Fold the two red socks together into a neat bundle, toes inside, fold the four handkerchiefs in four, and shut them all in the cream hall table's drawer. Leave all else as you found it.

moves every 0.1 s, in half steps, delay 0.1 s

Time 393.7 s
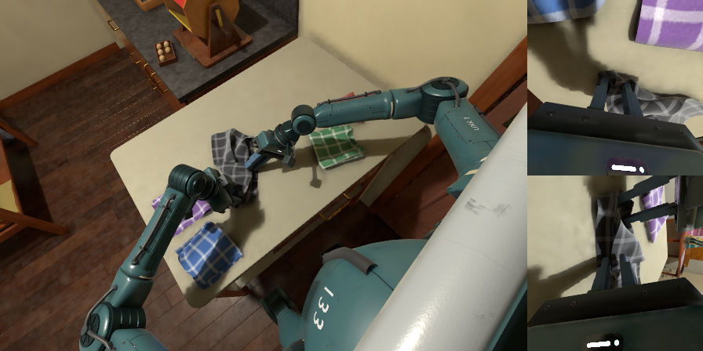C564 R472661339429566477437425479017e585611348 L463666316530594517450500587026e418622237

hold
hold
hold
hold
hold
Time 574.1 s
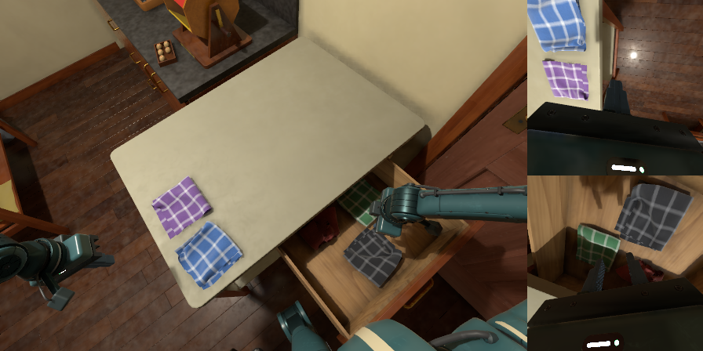C564 R563675301508598516473517405040e596561266 L398638268515598508413517454000e366590192

R468460507507464499500
R466460506506464501500
R466460506506464501503
R464466505506464501500
R465474504503466500500
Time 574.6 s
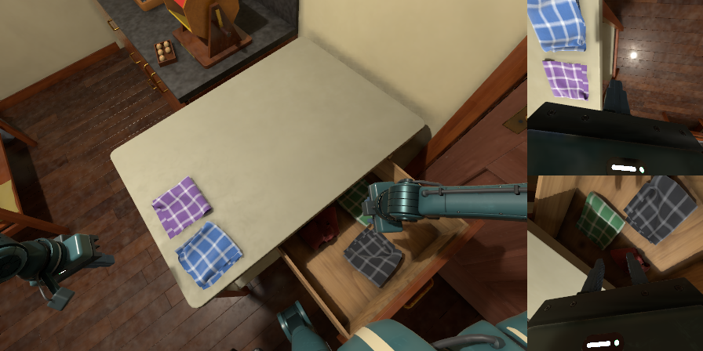C564 R554664303501597523506523403043e596554264 L398639268515598508413517454000e366590192

R477486503500478500500
hold
hold
hold
R481496502500486500500
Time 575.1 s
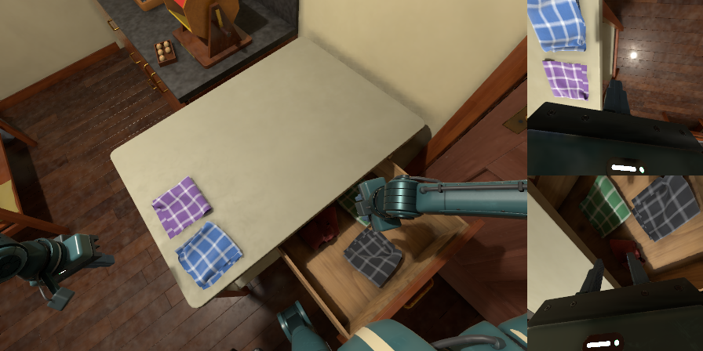C564 R549660303497597524522524406043e596553264 L398638268515598508413517454000e366590192

R460490504500470497500
R452488504500464497500e502522509
R452488504500464497500e502526509
R452488504499462498500
R454488506499462498503
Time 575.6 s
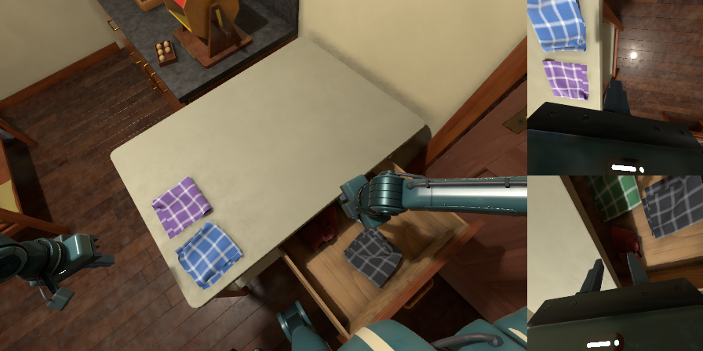C564 R539657304492597523548523415043e596557266 L398639268515598508413517453000e366589192

R454488506500464497500
R452488504500464497500
R452488504500464497500
R454488506500464497500
R454490503499464498500
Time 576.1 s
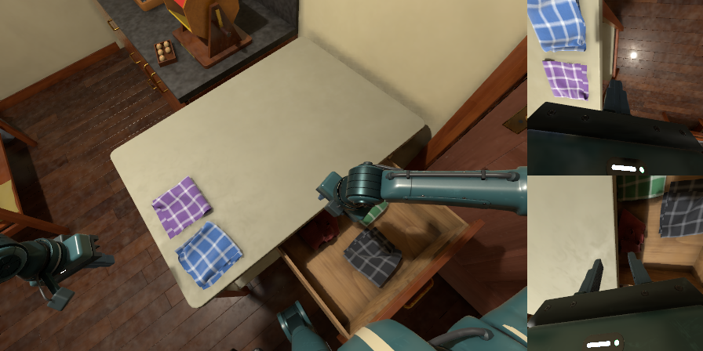C564 R526654305488597519575521437046e595566270 L398638268515598508413517453000e366590192

R454490503499462498500
R450492498500464497500
R445494492500464497503
R441498485498464497500
R438502482498464497500
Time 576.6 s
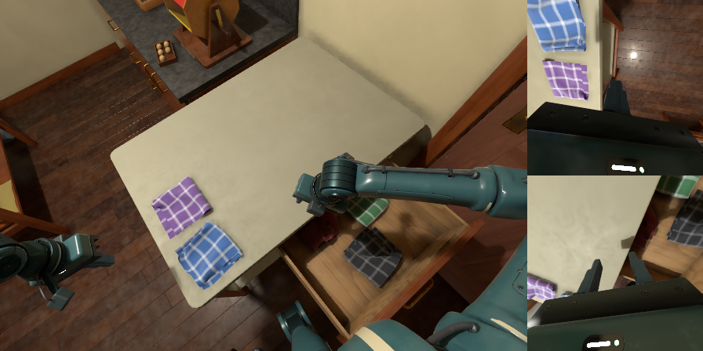C564 R512652304485598513592519466049e591580275 L398638268515598508413517454000e366590192

R437504478498464497500
R438502479496464495500
R438502479496464495500
R437502478498464497500
R438502479499464496500
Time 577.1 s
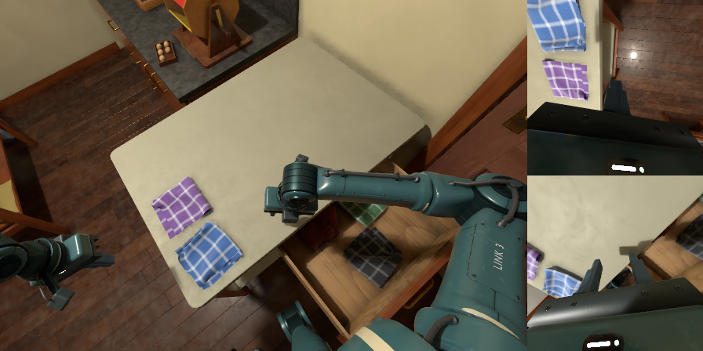C564 R495653298486599505599514499049e578598282 L398639268515598508413517453000e366590192

R438502479499464496500
R437502481498464497500
R437504478496464495500
R438510475498464494500
R435514472501464494500
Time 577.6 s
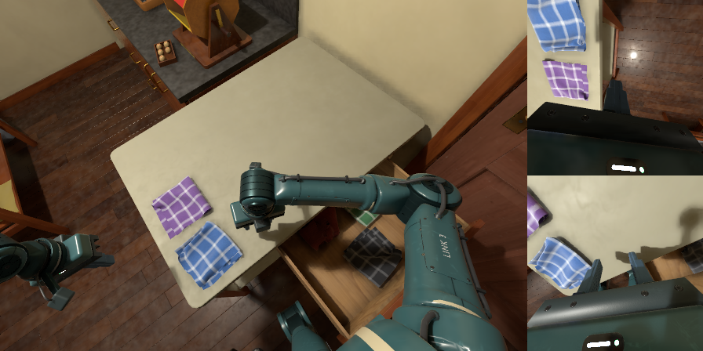C564 R478654292490599498594510533049e560609289 L399638268515598508413517454000e366590192

R435514469502464496500
R435514469502464496500
R435514469501464494500
R439514474501468494500
R462508484500480497500
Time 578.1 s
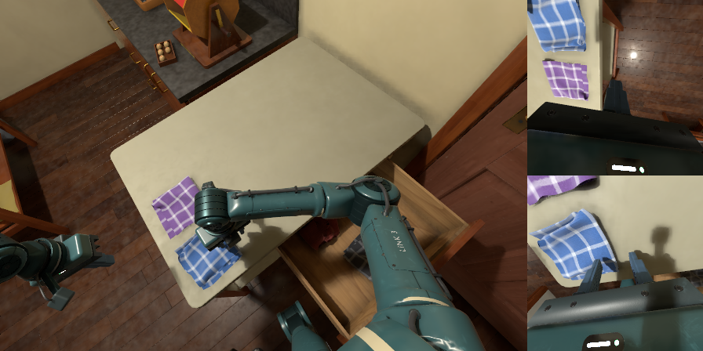C564 R461658284496600497578505562049e539614291 L398639268515598508413517453000e366590192

R488502494
hold
R500500500501500502500
hold
hold
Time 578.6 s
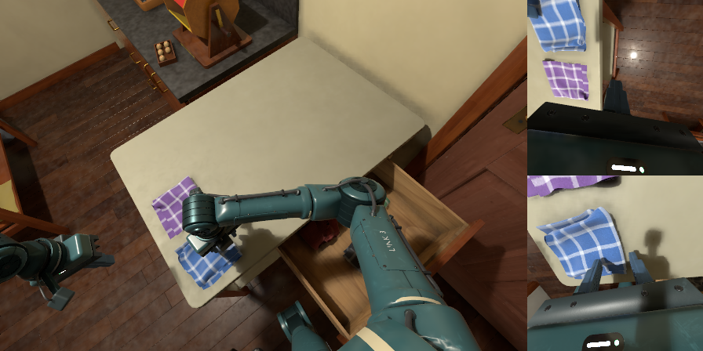C564 R457658283497600497574504567049e533615291 L398639268515598508413517454000e366590192

R495520506
R491536512
R495528509
R498510504
hold
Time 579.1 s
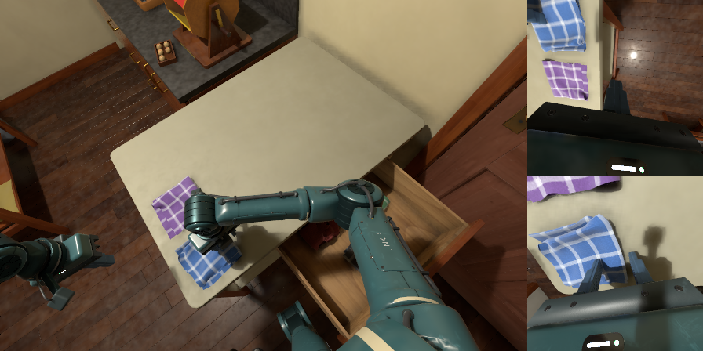C564 R456664285497600497574504567049e532616290 L398639268515598508413517453000e366590192

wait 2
R500504500
R500508500
R500510500
R500508500
R500508500
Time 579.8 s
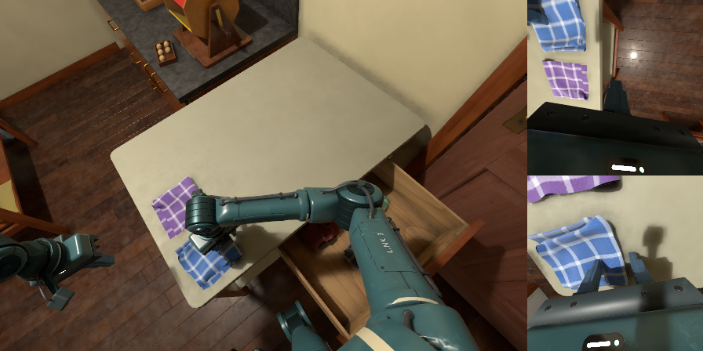C564 R456665285497600497574504567049e532617290 L398639268515598508413517453000e366590192

R500508500
R500508500
R500508500
R500500500
hold
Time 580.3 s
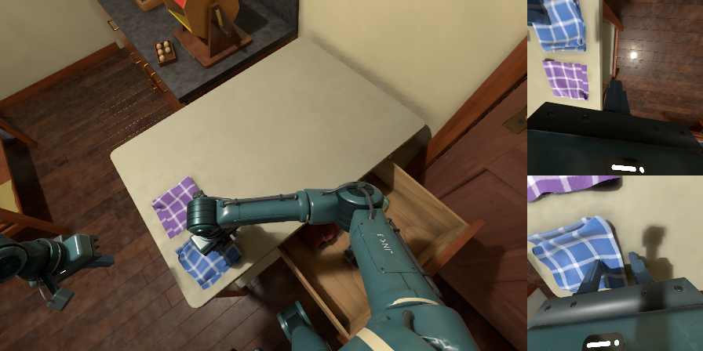C564 R456666285497600498574504567048e532617290 L399638268515598508413517454000e366590192

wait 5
R500504500
R500506500
R500508500500500500503
R500508500500500500496
R500508500
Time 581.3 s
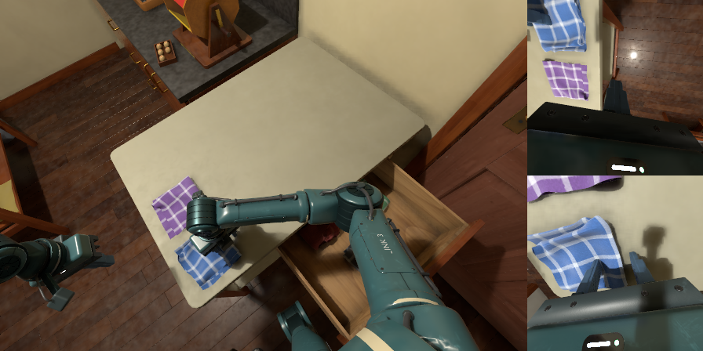C564 R456666284497600498574504567051e532617290 L398638268515598508413517454000e366590192

R498506497497500500490
R494506495
R495506494500500500494
R495506494
R496508495500500500493
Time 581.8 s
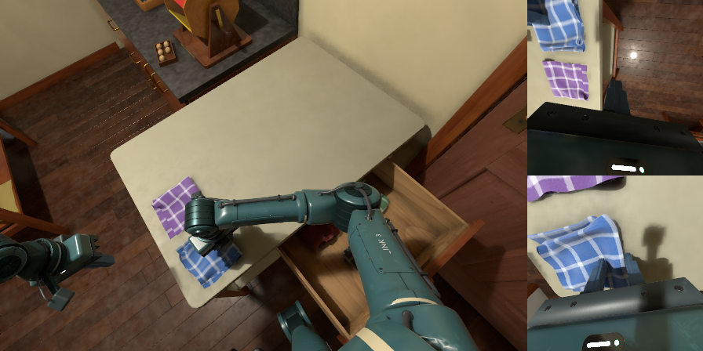C564 R455666284497600497574504567033e532617290 L398639268515598508413517454000e366590192

hold
R498506497499500498494
R496508495
R496508495502500499494
R496506495
